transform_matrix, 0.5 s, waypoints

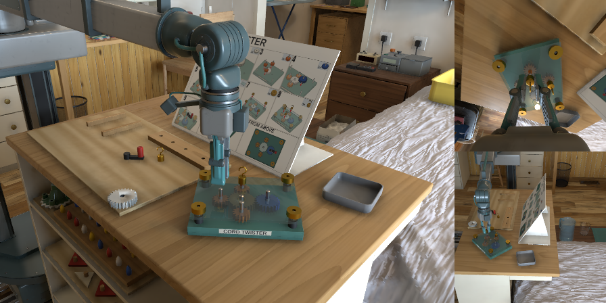R 923 45 86, 2 0 -100, -48 88 -1, 15. Base. Camera 1342 -390 430, -61 66 -44, 73 69 2
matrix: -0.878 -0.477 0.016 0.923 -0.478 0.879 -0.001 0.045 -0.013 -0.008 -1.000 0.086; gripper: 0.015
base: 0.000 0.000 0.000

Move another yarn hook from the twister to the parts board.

matrix: -0.792 -0.610 0.012 0.749 -0.610 0.792 -0.002 0.032 -0.009 -0.009 -1.000 0.092; gripper: 0.000
